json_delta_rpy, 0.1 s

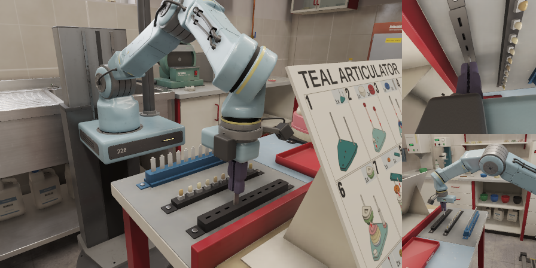R 716 -48 57, 0 0 -100, -100 0 0, 2. Base. Camera 997 -347 283, -75 58 -32, 61 79 1

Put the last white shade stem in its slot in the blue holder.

{"arm": {"position": {"x": -3.6, "y": 2.2, "z": 10.9}, "grip": 0.00}}
